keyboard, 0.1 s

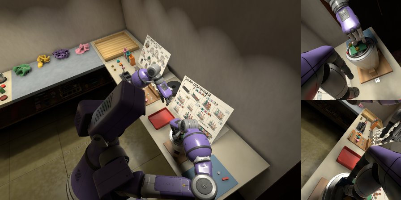R 45 949 586, 0 100 1, -47 -1 88, 1, tips 15 34 124, 16 57 125, 7 45 63, -10 43 56. L -1 891 779, 0 100 0, -63 0 78, 10, tips 15 -29 124, 16 -65 125, 7 -43 74, -10 -41 65. Base. Camera 1151, -8 74 67, 99 11 0

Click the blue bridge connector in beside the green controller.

R> f1 x1 thumb 1 1 0 L> x1
